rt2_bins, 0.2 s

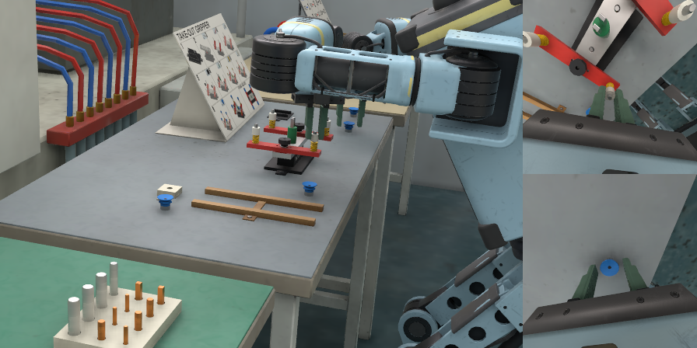R 369 -445 28, 0 1 -100, -94 -35 0, 46. L 384 -29 102, 0 1 -100, -91 -41 -1, 17. Base. Camera 68 1643 581, 24 -92 -32, -96 -27 6

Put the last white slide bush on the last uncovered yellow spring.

0 128 128 124 128 128 128 149 128 128 126 128 128 128 233 128 128 128
